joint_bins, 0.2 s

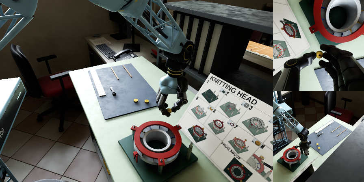R joints 25 50 38 93 -38 51 -138, 786 6 130, 0 0 -100, -97 25 0, 19, tips 0 -19 175, 30 13 176, 0 24 179, -30 12 176. Torso joints 581. Base. Camera 476 -516 632, 23 79 -57, 96 -28 0

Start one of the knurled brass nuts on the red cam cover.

143 127 134 127 126 132 97 7 128 127 128 128 128 128 128 129 128 128 128 128 128 128 128 128
